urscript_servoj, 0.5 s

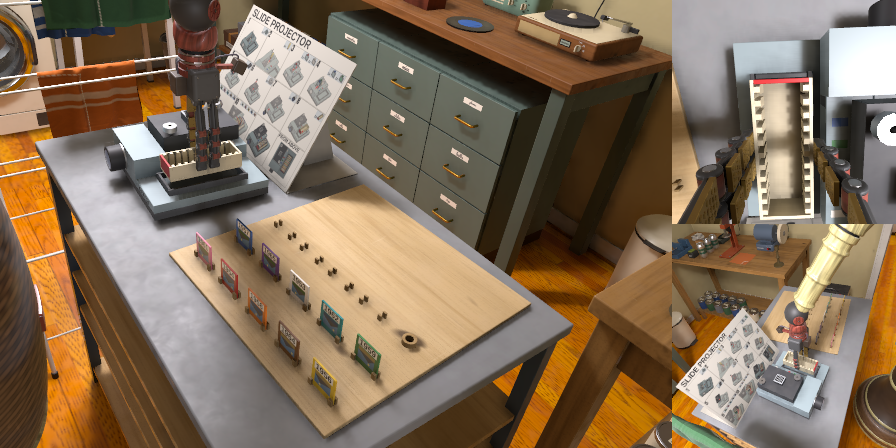R joints -38 44 27 78 0 30 -146, 528 394 102, 0 0 -100, -7 100 0, 57. Torso joints 396. Base. Camera 226 -590 671, 44 69 -58, 87 -48 10
servoj([-0.6698, 0.7724, 0.4739, 1.3619, -0.0012, 0.5270, -2.5395])
rq_move(145)
set_torso([0.396])
set_base([0.000, 0.000, 0.0000])

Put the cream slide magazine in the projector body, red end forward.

servoj([-0.6690, 0.7802, 0.4760, 1.3576, 0.0001, 0.5204, -2.5381])
rq_move(162)
